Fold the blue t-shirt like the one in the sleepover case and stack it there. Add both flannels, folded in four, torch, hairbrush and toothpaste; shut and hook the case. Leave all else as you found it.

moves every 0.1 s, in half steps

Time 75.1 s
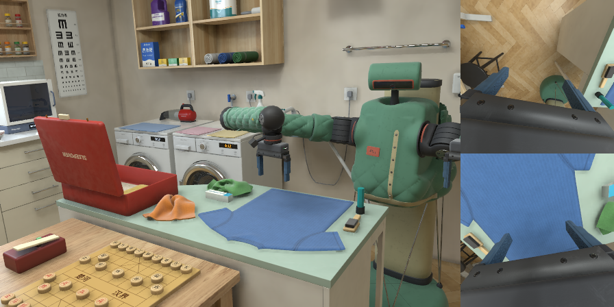C513 R539609597500600500429500571110e505571718 L659594498500600500429500571110e781558527

R499498503 L499496503
R492496507
R481492511500498500500
R464486517
R449482523500496500500
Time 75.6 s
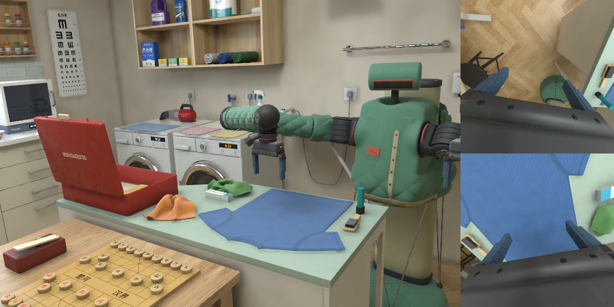C513 R534608599500600501428500570110e505571720 L659594498500600500429500571110e780558527

R432478530500496500500
R421476534500494500500e498504533
R411472537498494501500e499502535
R410472540498494501500e500500537
R408470541500494500500
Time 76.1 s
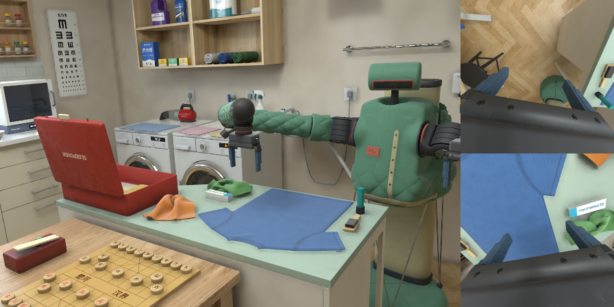C513 R512602608500600500425500566110e504571731 L659594498500600500429500571110e781558527

R408470541500494500500
R409472538500494500500
R407472539501494502500e502498520
R409472538499494503500e501494511
R408472541498494501500e500498509 L502496504
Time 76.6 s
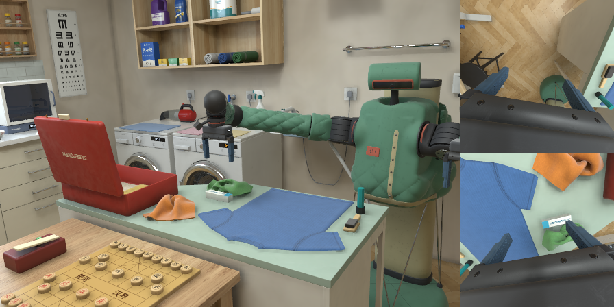C513 R487595618500600500421500561110e505571739 L659594498500600500429500571110e781558527

R408476541500494500500e500500504
R410478540501496502500
R406478540499496503500
R404480541497496504500
R407486539e500496491
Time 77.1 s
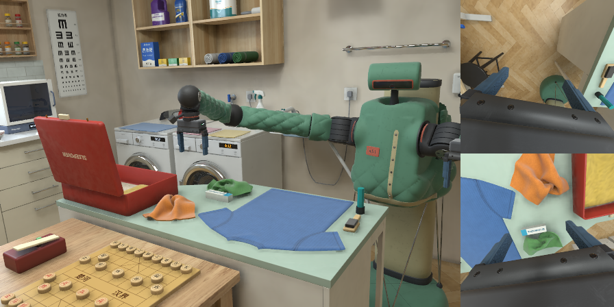C513 R462590628500600499419500558110e505571743 L659594498500600500429500571110e781558527

R407488542500498504500e501496493
R406490540498498505500e500498487
R404492541498500505500e499498482
R404496541499500507500 L501498502
R406496540498500508500
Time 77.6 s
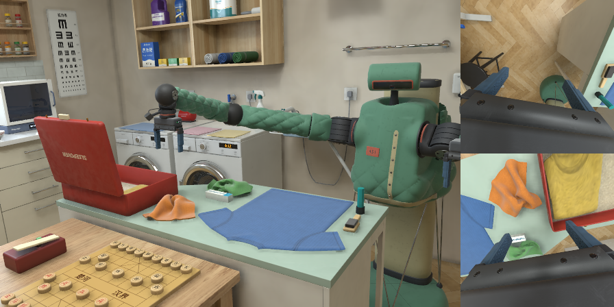C513 R437588638496600498418498557110e505569743 L659594498500600500429500571110e781558527

R406498540
R405498538497500506500
R407500537498500508500e499492460
R405498538499502507500
R414496535499502507500
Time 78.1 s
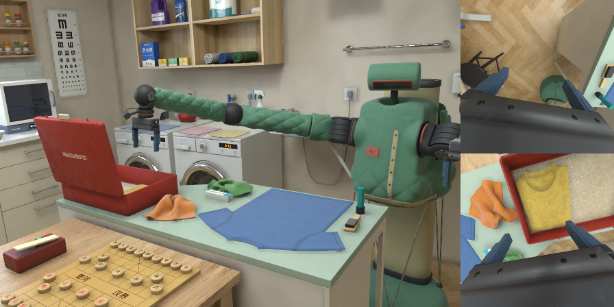C513 R412588649492600496419495558110e505568737 L659594498500600500429500571110e781558527

R428498530498500505500
R443498525498500505500
R459496518
R478496510
R493496504499500503500
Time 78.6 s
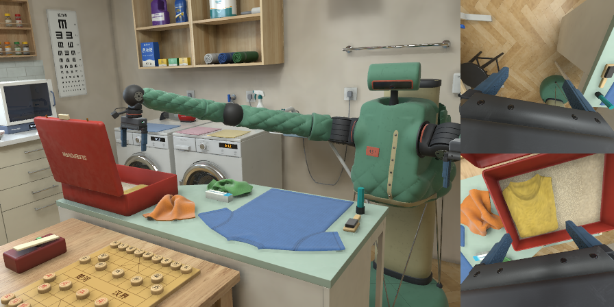C513 R400588654489599495419494558110e505567729 L658594498500600500429500571110e781558527

hold
hold
R503498501
hold
hold
R505496502
